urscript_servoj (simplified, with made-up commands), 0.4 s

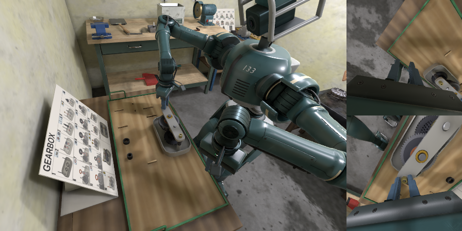R joints 109 35 -110 115 -80 75 118, 390 -112 136, 0 0 -100, 67 74 0, 20. L joints 112 70 -101 118 -79 96 -104, 381 308 206, 0 0 -100, 48 -88 -1, 25. Torso joints 362. Base. Camera 622 505 676, -31 -67 -68, -93 36 7
right: servoj([1.9032, 0.6046, -1.9276, 2.0132, -1.3892, 1.3147, 2.0664])
right: rq_move(208)
left: servoj([1.9581, 1.2235, -1.7566, 2.0552, -1.3716, 1.6743, -1.8090])
left: rq_move(196)
set_torso([0.362])
set_base([0.000, 0.000, 0.0000])

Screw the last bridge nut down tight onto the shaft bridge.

right: servoj([1.9118, 0.6081, -1.9208, 2.0137, -1.3788, 1.3235, 2.0658])
right: rq_move(196)
set_base([0.000, 0.000, -0.0001])
